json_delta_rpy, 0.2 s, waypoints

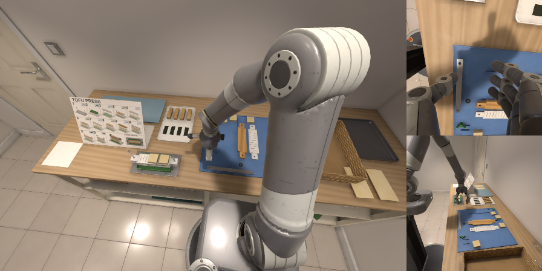R 429 210 143, 6 1 -100, 99 11 6, 64, tips 0 -45 176, 30 42 178, 0 42 178, -30 43 177. Base. Head 10 55. Camera 11 169 872, 57 10 -82, 17 -99 0

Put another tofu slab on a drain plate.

{"arm": {"position": {"x": 11.4, "y": -49.8, "z": -9.3}, "rotation": {"roll": -0.3, "pitch": 0.1, "yaw": -0.1}, "thumb": {"thumb_x": 0.0, "thumb_y": -0.4, "thumb_z": 0.0}, "index": {"index_x": 0.0, "index_y": 0.2, "index_z": 0.0}, "middle": {"middle_x": 0.0, "middle_y": 0.4, "middle_z": 0.0}, "ring": {"ring_x": 0.0, "ring_y": 0.4, "ring_z": 0.1}}}
